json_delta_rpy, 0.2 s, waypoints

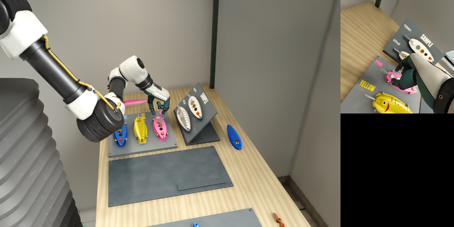R 342 -475 54, -3 10 -99, 26 -96 -11, 12, tips 15 27 125, 15 66 126, 7 43 74, -10 41 65, -21 40 59. Base. Camera -608 -618 646, 84 9 -53, 8 -100 -4

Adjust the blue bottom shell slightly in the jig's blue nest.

{"arm": {"position": {"x": -0.4, "y": 0.6, "z": 4.9}, "rotation": {"roll": -0.4, "pitch": 0.1, "yaw": 0.0}, "thumb": {"thumb_x": -0.1, "thumb_y": 0.1, "thumb_z": -0.5}, "index": {"index_x": -0.2, "index_y": 0.1, "index_z": -0.1}, "middle": {"middle_x": 0.0, "middle_y": -0.1, "middle_z": 0.1}, "ring": {"ring_x": -0.1, "ring_y": 0.1, "ring_z": -0.3}, "little": {"little_x": -0.3, "little_y": 0.1, "little_z": -0.6}}, "base": {"forward": -0.5, "left": 0.0, "turn_left": 0.0}}
